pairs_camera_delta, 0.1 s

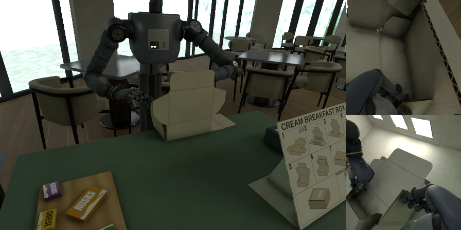R -144 -41 1015, 66 75 4, 64 -54 -55, 80, tips 15 -1 124, 21 95 126, 5 94 125, -13 95 122, -28 96 107. L 145 22 1058, 42 91 -2, 66 -29 70, 0, tips 15 -39 123, 24 -50 125, 3 -51 125, -10 -43 56, -22 -42 51. Base. Camera 1311, 3 -90 -44

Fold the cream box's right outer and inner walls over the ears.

R: position x=+1 y=+1 z=+0 rotation rx=+0.1 ry=-0.1 rz=+0.1 grip=+1 index index_x=+0 index_y=+1 index_z=+0 middle middle_x=+0 middle_y=+0 middle_z=+0 ring ring_x=+0 ring_y=+0 ring_z=+0 little little_x=+0 little_y=+0 little_z=+0 | L: position x=+3 y=+5 z=+1 rotation rx=+0.7 ry=-0.2 rz=+0.0 thumb thumb_x=+8 thumb_y=-34 thumb_z=-18 index index_x=-7 index_y=+23 index_z=-13 middle middle_x=+2 middle_y=+8 middle_z=-4 ring ring_x=+0 ring_y=+0 ring_z=+0 little little_x=+0 little_y=+0 little_z=+0 | base forward=+0 left=+0 turn_left=+0.0
